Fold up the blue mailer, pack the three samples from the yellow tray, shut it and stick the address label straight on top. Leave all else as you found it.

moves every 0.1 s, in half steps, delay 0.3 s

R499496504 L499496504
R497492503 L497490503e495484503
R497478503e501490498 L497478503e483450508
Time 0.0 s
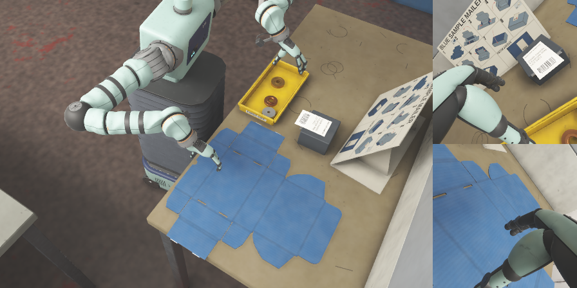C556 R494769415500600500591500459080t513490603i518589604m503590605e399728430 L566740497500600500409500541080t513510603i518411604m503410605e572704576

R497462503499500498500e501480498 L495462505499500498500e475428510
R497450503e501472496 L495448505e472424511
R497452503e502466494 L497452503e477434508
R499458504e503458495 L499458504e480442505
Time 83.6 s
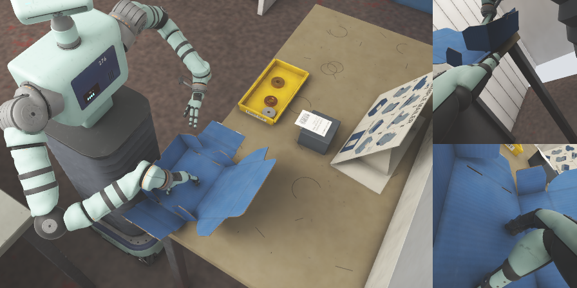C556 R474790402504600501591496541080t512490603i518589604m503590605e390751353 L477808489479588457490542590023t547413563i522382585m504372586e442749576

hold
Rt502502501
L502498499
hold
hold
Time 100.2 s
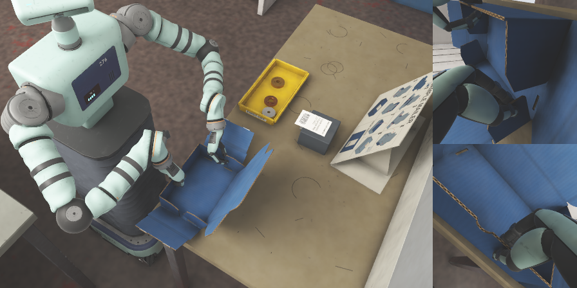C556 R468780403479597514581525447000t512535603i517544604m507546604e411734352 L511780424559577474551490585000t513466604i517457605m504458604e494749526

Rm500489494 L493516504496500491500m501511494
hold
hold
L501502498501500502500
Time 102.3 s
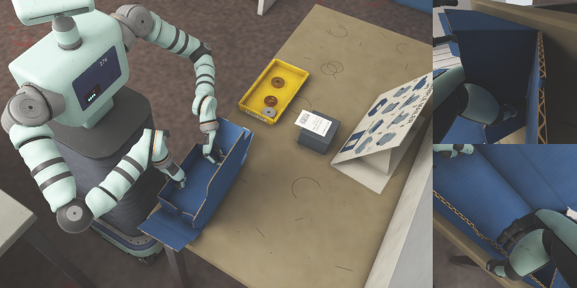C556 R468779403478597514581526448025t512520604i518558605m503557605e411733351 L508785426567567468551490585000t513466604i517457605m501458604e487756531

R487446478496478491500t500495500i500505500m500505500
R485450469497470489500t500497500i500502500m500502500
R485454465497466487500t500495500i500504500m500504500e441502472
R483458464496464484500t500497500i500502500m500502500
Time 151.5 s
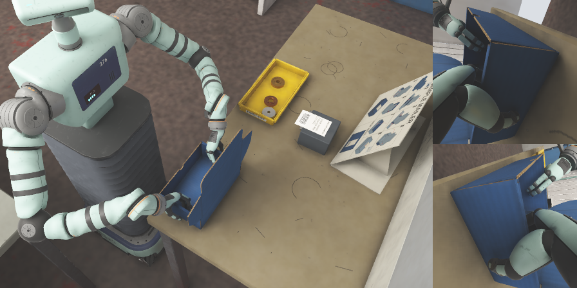C556 R476783376540588476552499586025t512521604i518559605m502559605e377753352 L508783427542587474552501586017t511475604i517445604m503445604e486758527

R493446494523510523500t500498500i500501500m500501500 L495448503510498523500t500502500i501500500m500499500
R493464488523516521500t500495500i500504500m500504500 L492462500507494519500t500506500i500495500m500494500
R494480482522522518500t500498500i500502500m500502500 L488476497507490514500t500502500i500499500m500498500
R495488480521526516500t500497500i500503500m500503500 L487486494506486510500t500507500i500493500m500493500
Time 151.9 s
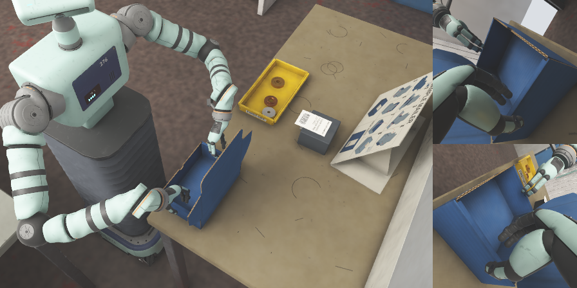C556 R475771376526596487553497585033t512517604i518563605m503563605e384741345 L507772428528594480551503586028t512481605i518440605m503440605e495748525

R493492480521528516500 L487492493504484507500t500502500i500499500m500499500
R493492480521528516500t500497500i500502500m500502500 L486494492504484507500t500506500i500494500m500494500
R493490480519526515500i500502500m500502500 L486496492505484505500t500502500i500498500m500499500
R494492478519526515500i500502500m500502500 L487496493505482505500t500507500i500493500m500493500e500502484
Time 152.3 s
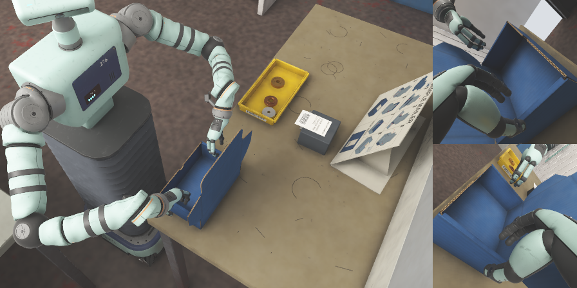C556 R474765372510599503568491572041t512513604i518566605m503567605e385736342 L504766427518598488543503590040t512487605i518434605m503434605e499742523

R494492478521526514500t501498500i500502500m500502500 L487496493505482505500t500502500i500498500m500499500
R493492480521526514500 L487496493505482505500t500506500i500494500m500494500
R493492480519528515500t500498500i500502500m500502500 L487496493505482505500t500502500i500498500m500498500
R493492480519528515500t500498500 L487496493505484505500t500508500i500493500m500492500
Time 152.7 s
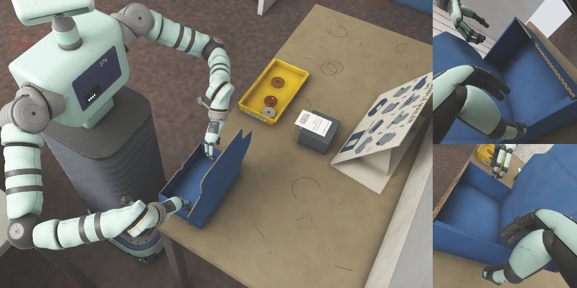C556 R472764368500599517583490555045t512510604i518569605m503569605e383733341 L502766426515599494530502595050t512492605i518429605m503429606e499742520

R493492480521526516500t500498500i500502500m500502500 L487496493504484507500t500503500i500498500m500497500
R493492480521526516500 L487496493505482505500t500507500i500493500m500493500
R493492480519526515500t500498500i500502500m500502500 L487496493505482505500t500504500i500496500m500497500
R493492480519526515500 L487496493505484505500t501507500i499493500m500493500
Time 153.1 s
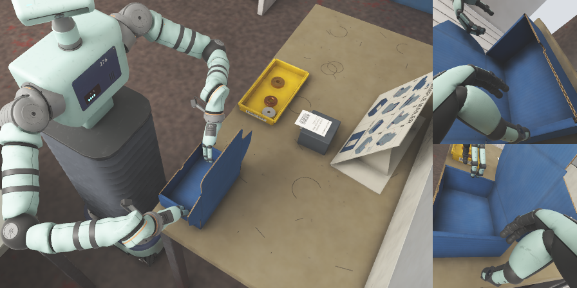C556 R471763363494594533593494535049t513508604i518570605m503571605e380731340 L499766424511599499518499598060t512497605i518424606m503424606e500741517

R493492480521526514500t500498500i500502500m500502500 L487496494505484505500t501503500i499497500m500496500
R493492480521528514500 L487496494503482505500t500505499i500495499m500494499
R495494480519528513500t500498500 L487498493503482505500
R508494479520528510500i500501500 L487506488502484507500t500506499i500495499m501495500
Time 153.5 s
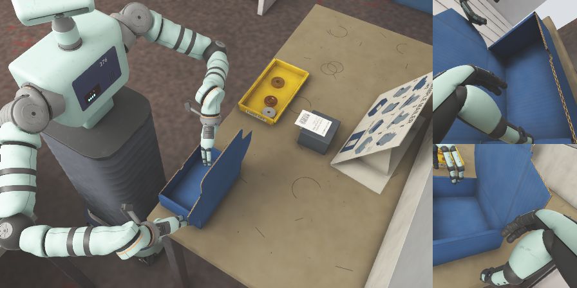C556 R470761359491588547598500518053t513507604i518572605m503572605e378728339 L497766422507600504506496600071t512503605i518419606m503419606e501740514

R522496479521528506500i500501500m500501500 L485518486500484506500t500502500i500498500m501499500
R537498477520528501500t500499500 L487538480495490503500t500503499i500498499m500497500
R545498477521530499500t500499500i500501500m500502500 L490558477492496500500
R549496478521530497500t500499500i500501500m500501500 L492566477490498499500m500498500e462556494
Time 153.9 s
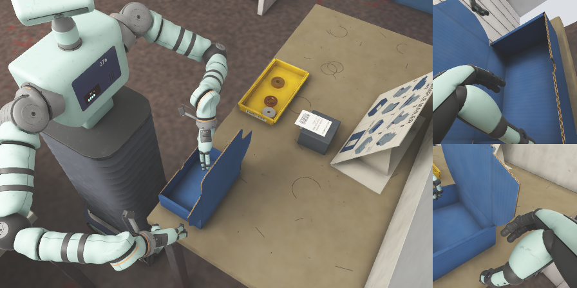C556 R470760354496577564599509495056t513505605i518574605m503574605e376727338 L493767419501600507491493599080t513509604i518412605m503412605e501740510

R549496478519530497500t500498500i500502500m500501500 L492566477488500497500
R549498478519532497500i500501500 L493558481490500497500
R547498479521532497500i500501500m500501500 L495548488492500498500
R549498480521530497500 L497542495
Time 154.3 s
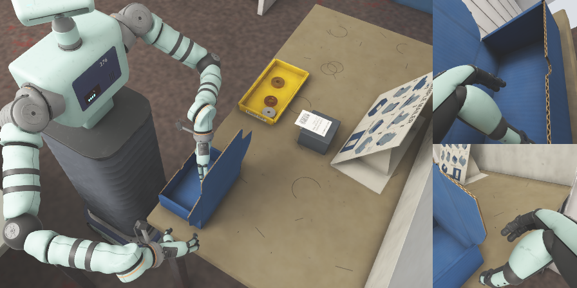C556 R481760348511565575596512475058t513504605i518575605m503575605e382730340 L491780413500600501488499599080t512511603i518414605m503410605e495749508

R546498481519528499500 L498532501
R528496489511518499500 L499516504
L501516504t501499501i500496499
Li500495499
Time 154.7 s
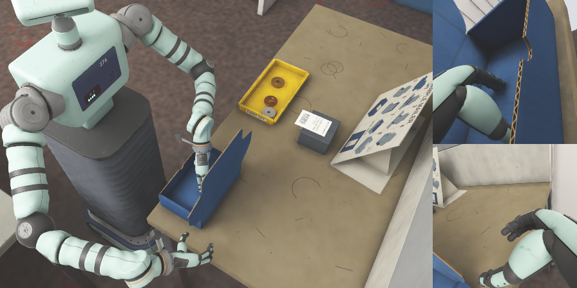C556 R492760343530552580589517457060t513503605i518576605m503576605e388733342 L490790410501600497488503599080t512512603i518414605m503410605e489756508

Lt502498501i500495498
Li500498500
Lm501500502
R504498501 Lt502497501
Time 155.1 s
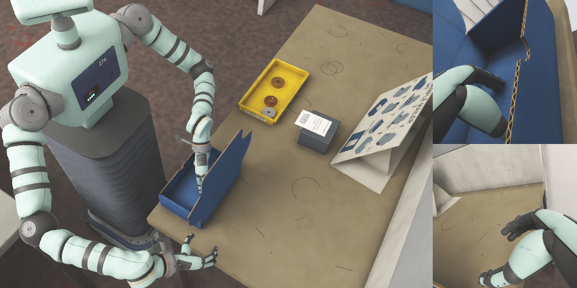C556 R495760342534549580586518452060t513503605i518576605m503576605e390734343 L490790410501600497488504599080t512512603i518411604m503410604e489756508

hold
Li500500501
R502498501
Lt502496501m500501501
hold
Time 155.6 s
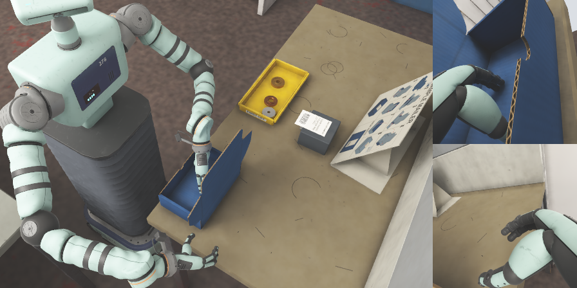C556 R495760342534549580586517452060t513503605i518576605m503576605e391734343 L490790410501600496488504599080t512512603i518410604m504410605e489756508

R507498519
R520498551
R506500564 Lt502495502
R472500551500504500500
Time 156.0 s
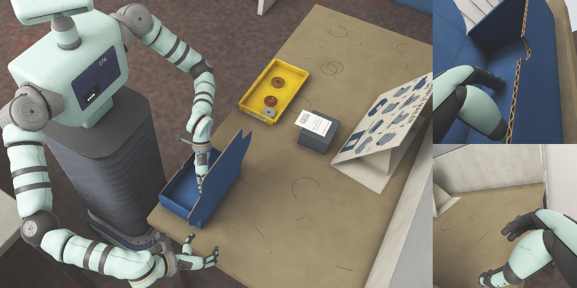C556 R495760342534549580586517452060t513503605i518576605m503576605e391734343 L490790410501600496488504599080t512512603i518412605m504410605e489756508

R448504538500508500500 Lt502494501
R445510537502510501500 Lt502494501
R459508545502510501500
R481500557500508500500t499495500
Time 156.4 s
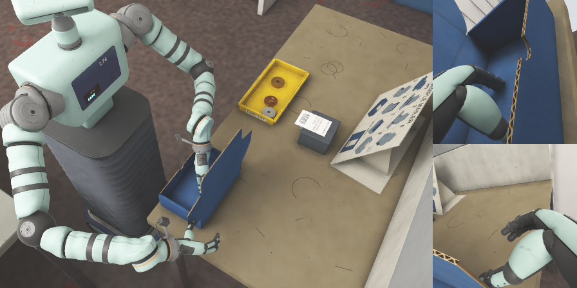C556 R496760352535550580586517452060t513503605i518576605m503576605e386734342 L491790410501600496488504599080t513512603i518412605m504410605e489756508

R504492561500506500500t500495500i500499500m500499501 Lt503493502
R524486558t500494499m500499500 Lt503492502
R531486548500502500500t501500500i500496500m500496500 Lt503491502m500502501
R528490534t501504500i500498500m500499500
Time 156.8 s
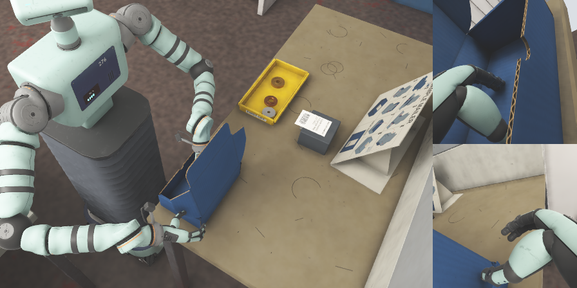C556 R486761362542549576581517444055t512508605i518576605m503576605e376731340 L490790410501600497488504599080t512512602i518412605m503410605e489756508

R520494524500502500500t502510500i500495500m500497500
R516496519t502516499i499491500m500495500 Lt503492502
R513496514t502511500i500493500 Lt503493501
R513498512t501502500i500499500m500499500 Lt503494501m500503502
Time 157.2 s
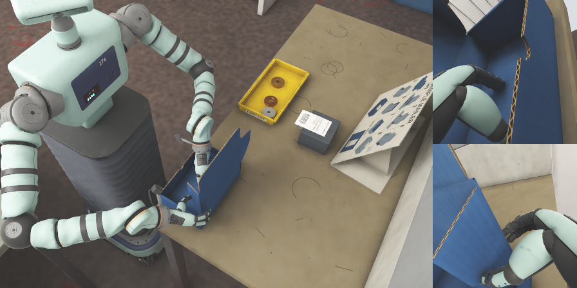C556 R491759372543549576580517443055t511506604i518573605m503573605e381732340 L490790411501600497488503599080t513511603i518412605m504409605e489756507

R514498508t501504500i500496500m500495500 Lt503495501m500504502
R513498507i500496499m500495499
R511498507500502500500
R511498505t501505499i500496499m500496499
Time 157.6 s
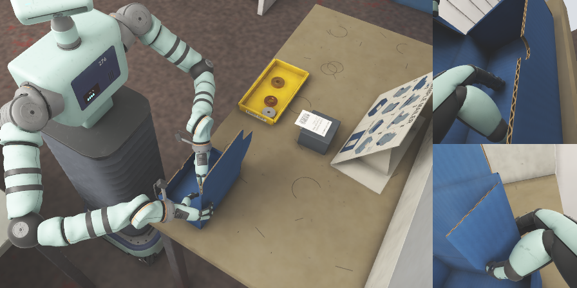C556 R494759376544549575580517442038t512517604i518566605m503569605e384733341 L490790411501600497488503599080t513511603i518412605m504409605e489756507

R511498505i500497500m500496500 Lm499504501
R510498503 Lm499505501
R508498502t501503499i500498500
R508498502t501503500i500498500m500498500
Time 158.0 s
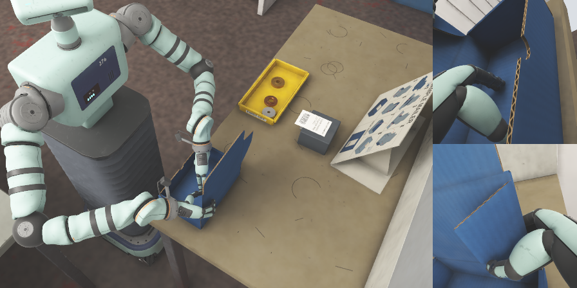C556 R496759377544549575580517442031t512519604i518562605m503565604e386734342 L490790411501600497488504599080t513511602i518412605m504409605e489756508

R510496503t501504500i500498500m500498500
R510496503t501505500i500497500m500498500
R508498502500502500500t501506499i500496500m500497500
Rt501507499i500495500m500496500 Lm500505502
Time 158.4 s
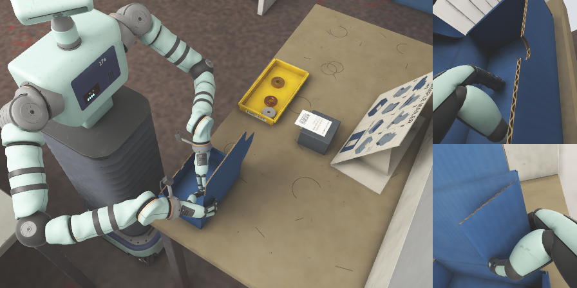C556 R498759378544549575579517442024t512523603i518559605m503561604e388735343 L490790410501600497488503599080t513512602i518412605m503410605e489756507

Rt501508498i500495499
Rt501508498i500495498m500496499 Lm500506502
Ri500496499
R500498500m500497500
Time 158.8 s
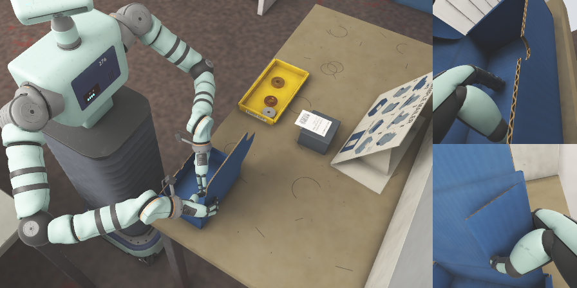C556 R499758378545549575579517441016t512527603i518555605m504557604e389735343 L490790410501600497488503599080t513512602i518412605m503409605e489756507

Ri500497500
Ri500497499m500498500
Rt501504499i500496499m500497499 Lt502494501
hold
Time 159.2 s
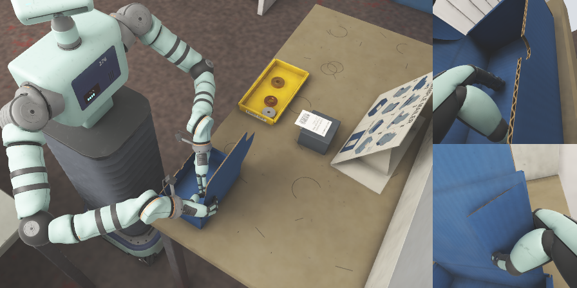C556 R499758378545549575579517441009t513531602i518552604m504554604e389735343 L491790410501600497488504599080t513512602i518412605m504410605e489756508

Lm499507502
Rt500505499
Lm499507501
R499498498
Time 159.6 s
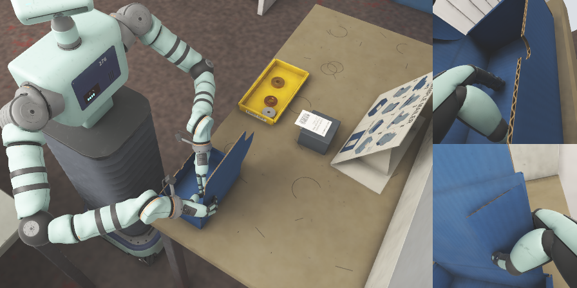C556 R499758378545549575579517441007t513531602i518550604m503553604e389735343 L490790410501600497488503599080t513512602i518412605m504409605e489756508

Rm500497499 Lm500508501
Rt501506498i500496499
Rt501507498m500496499
hold
Rt501508498i499495499 Lm499508502
Rt500507498
Rt500506498i499496499 Lm499509502
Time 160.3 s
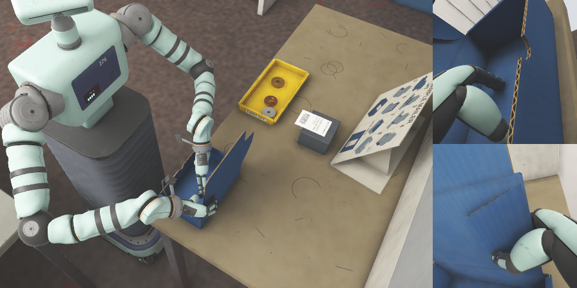C556 R499758378545549575579517441006t513532603i518550604m503552605e389735343 L491790410501600497488503599080t513512602i518412605m504409605e489756507

Rt500505498i500497499
Rt500502499i500499499m500497499 Lt501494501
Rt500502500i500499500m500498500
Rt500501500i501500500 Lm499509503
hold
Lm500510503
Ri499500500 Lm500510502
Rt500501500i499500500
Rt499500500
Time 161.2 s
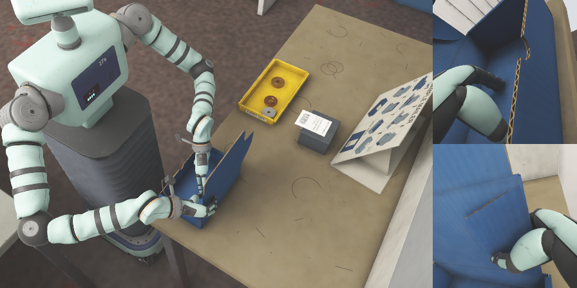C556 R499758378545549575579517441008t512530604i518551605m503552605e389735343 L490790410501600497488504599080t513512602i518412605m503409605e489756507

hold
Rt500499500m500499500
Ri500501500
hold
hold
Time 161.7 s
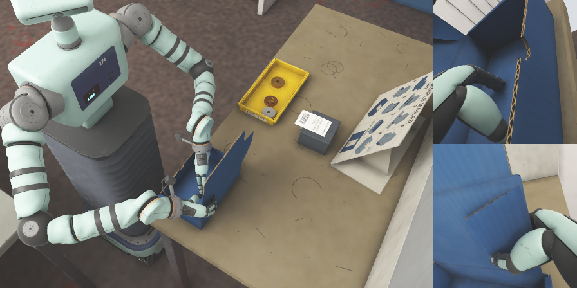C556 R499758378545549575579517441009t512530604i517551605m503552605e388735343 L490790410501600496488504599080t513512602i518412605m503410605e489756508

Lm500510501
Rt501503499i500499500
Lt502494501m500511501
Rt501504499
Ri500499500
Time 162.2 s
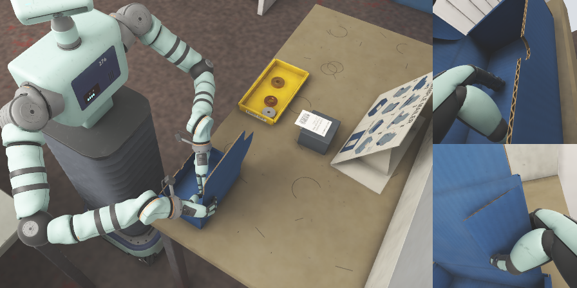C556 R499758378545549575579517441011t512528604i517552605m503552606e388735343 L490790410501600497488504599080t513512602i518412605m503410605e489756508

Lm500511502
Rt500502500
Rt500501500
hold
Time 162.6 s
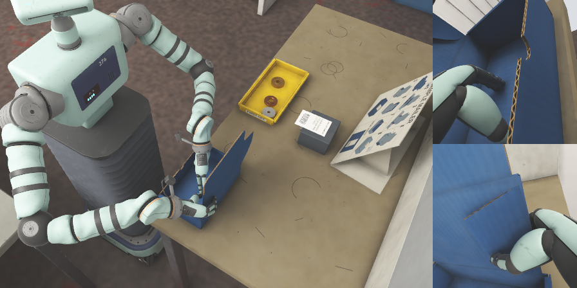C556 R499758378545549575579517441009t513529604i517551605m503552605e388735343 L490790410501600497488503599080t513512602i518412605m503410605e489756507

Rt499500500i500501500
hold
Rt500499500
Rt501500500
Rt500501500 Lm500512503
R499500498t500501500m500499500 Lt501493502
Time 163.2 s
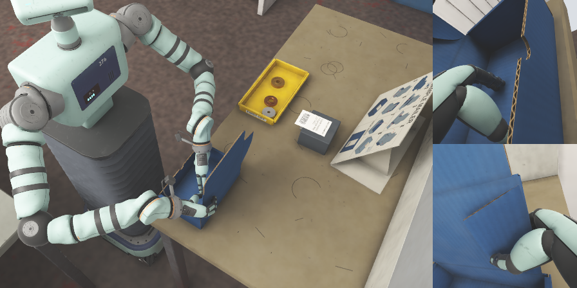C556 R499758378545549575579517441010t512529604i517551605m503552605e388735343 L490790410501600497488503599080t513512602i518412605m503410605e489756507

R497500495500502500500t500499500i500501500m500501500
R495500495i500502500m500502500
R495498495t500501500i500501500m500501500
R497498495500502500500t500501500i500501500m500501500
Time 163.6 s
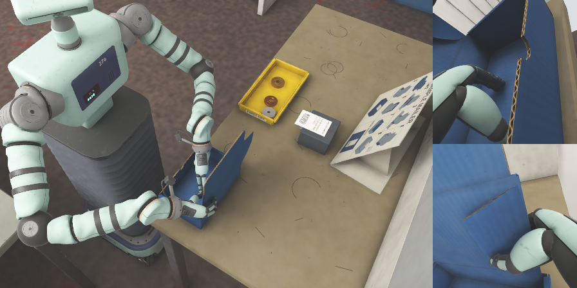C556 R498759377545549575579517441012t512527605i517551605m503552606e388735343 L490790410501600496488504599080t513512602i518412605m503410605e489756508

R497498495t500496499i500505500m500505499 Lm500511502
R495498495t500489499i500510500m500509499
R493498494t501495499i500504500m500503500
R493498494t501492499i500507500m500506500 Lt501493501
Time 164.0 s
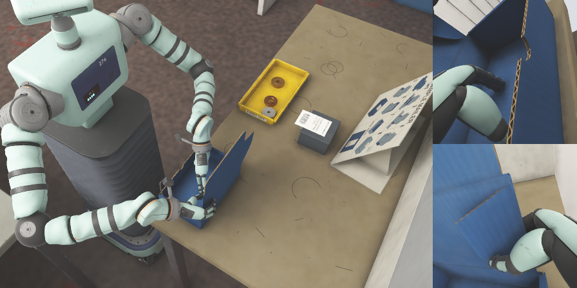C556 R498759376546549574578517440015t512525605i517553605m503554606e387735343 L490790410501600496488504599080t513512602i518412605m503410606e489756508

R491498494 Lt501494501
R490498491t502490499i500509500m500508500
R487498488t502494500i500505500m500504500 Lm500511501
R482500483t502491500i500507500m500506500
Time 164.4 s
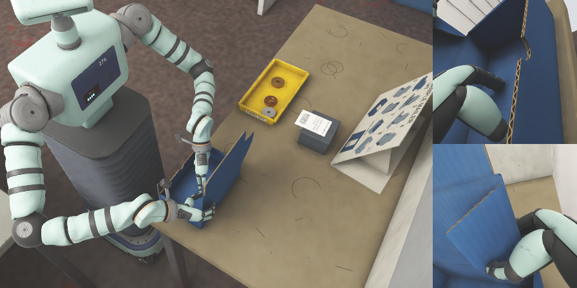C556 R496759375546549574578517440034t512515604i517561605m503562605e385734342 L490790410501600496488504599080t513512602i518412605m503410606e489756508

R469496469t501493500m500505500
R452490448500498500500t500498500m500505500
R436490460495492503500t499500501i500503500m500504500 L501504504
R427492501487482509500 L501482502502502501500t501494501
